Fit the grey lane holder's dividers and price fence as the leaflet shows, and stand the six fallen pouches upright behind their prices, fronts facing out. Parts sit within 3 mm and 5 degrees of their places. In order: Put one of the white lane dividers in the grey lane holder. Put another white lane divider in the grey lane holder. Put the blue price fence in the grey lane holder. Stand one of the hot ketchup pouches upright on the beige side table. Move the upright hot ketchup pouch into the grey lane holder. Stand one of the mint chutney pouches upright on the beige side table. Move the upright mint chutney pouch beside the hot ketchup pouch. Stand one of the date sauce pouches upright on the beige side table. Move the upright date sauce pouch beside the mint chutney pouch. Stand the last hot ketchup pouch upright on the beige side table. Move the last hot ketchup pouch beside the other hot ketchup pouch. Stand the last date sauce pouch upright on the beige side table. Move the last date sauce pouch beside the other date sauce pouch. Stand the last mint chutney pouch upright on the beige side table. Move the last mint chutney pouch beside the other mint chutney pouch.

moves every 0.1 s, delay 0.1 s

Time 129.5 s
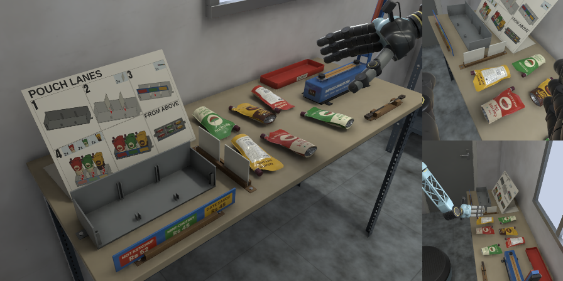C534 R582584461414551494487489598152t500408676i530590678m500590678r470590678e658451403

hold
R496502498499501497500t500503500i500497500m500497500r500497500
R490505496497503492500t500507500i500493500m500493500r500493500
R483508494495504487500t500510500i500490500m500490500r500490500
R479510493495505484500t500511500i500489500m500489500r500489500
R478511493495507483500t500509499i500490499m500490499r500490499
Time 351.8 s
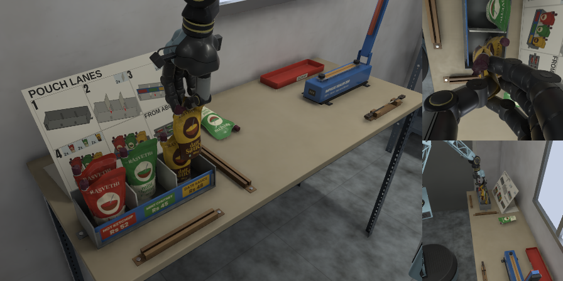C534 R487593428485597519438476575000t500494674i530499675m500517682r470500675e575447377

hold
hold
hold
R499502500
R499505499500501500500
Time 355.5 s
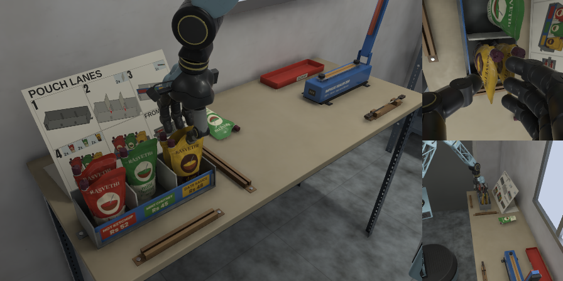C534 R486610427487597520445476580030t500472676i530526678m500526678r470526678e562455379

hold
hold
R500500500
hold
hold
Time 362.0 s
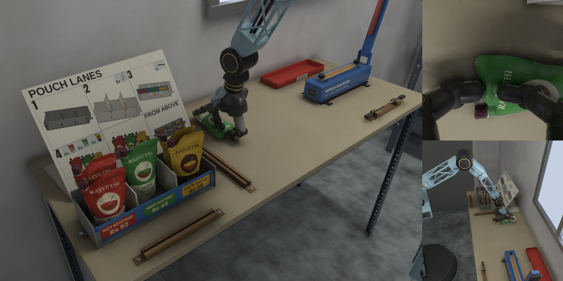C534 R512658497488598515435481574004t500481654i530618663m500509653r470616664e565494440

Rt500509498i500492506m500492499r500494505
Rt500508498i500492505m500493499r500493505
Rt500509498i500492505m500491498r500492505
Rt500511496i500492505m500489496r500492505
Ri500492505r500492505
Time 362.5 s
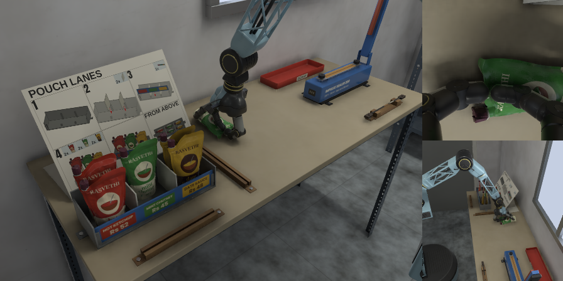C534 R511658497488598516436480574001t500484656i530609669m500508655r470613667e565494440

Rt500512495i500492505m500488495r500492505
Ri500493504r500492505
R501499499t500511495i500494503m500488495
R503490497m500489495r500492505
R505479494t500510495i500495502m500489495r500492505
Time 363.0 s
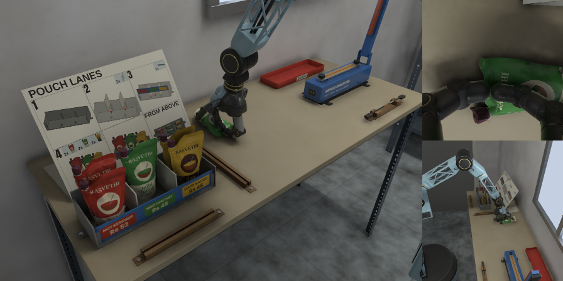C534 R511656497488598516435480574001t500484657i530601673m500509657r470610669e566492439

R507469491i500495502m500489495r500492505
R507462491498501499500i500495502r500493504
R505460494497501498500t500509496
R502459498495500497500
R497461504494500495500r500497501
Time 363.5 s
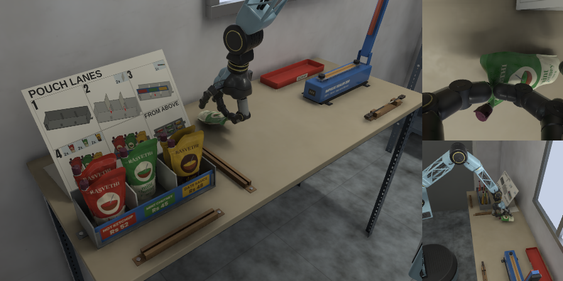C534 R514637494490599513436484575001t500487656i530595676m500511660r470600675e574479433

R491464510492500494500
R484470517492500493500m500485490r500498501
R482476522492500493500t500505499r500497501
R480480522492500493500
R481483522493500494500
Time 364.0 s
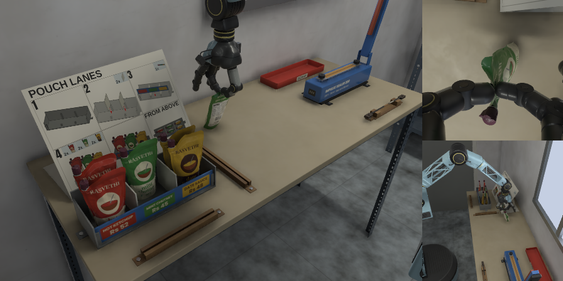C534 R507622502502600499435502576000t500490654i530595676m500513663r470595676e572484436

R482487520494500495500
R484490518495500496500
R485493516496500497500
R488496514497500498500
R493502509
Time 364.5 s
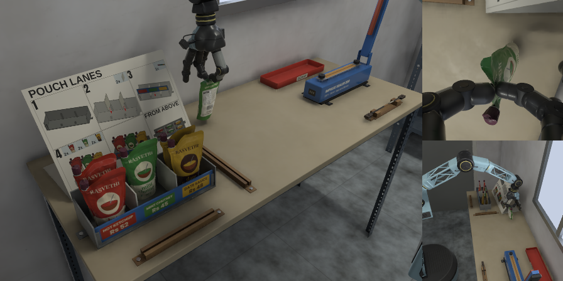C534 R499618511509599490435514575000t500491654i530595676m500513663r470595676e565498443

R497507505500500499500
R499510502m500483488
R499509500
hold
hold
